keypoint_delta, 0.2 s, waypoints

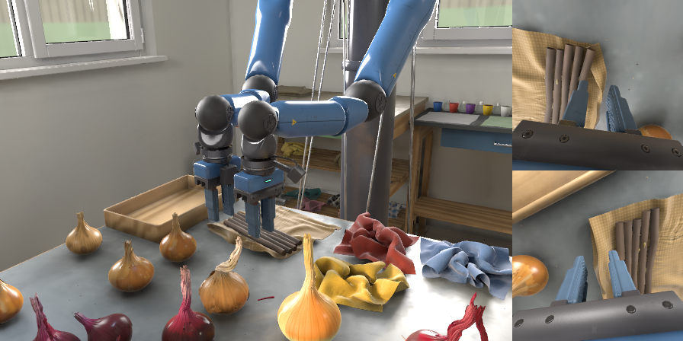R -92 393 916, 0 100 0, 73 0 68, 32. L -4 394 831, 0 100 0, -73 0 -68, 28. Base. Camera 452, -1 31 95, 100 3 0

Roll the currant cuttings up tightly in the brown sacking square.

R502501501500499499500499499 L492500502500501501500501501 B500499500
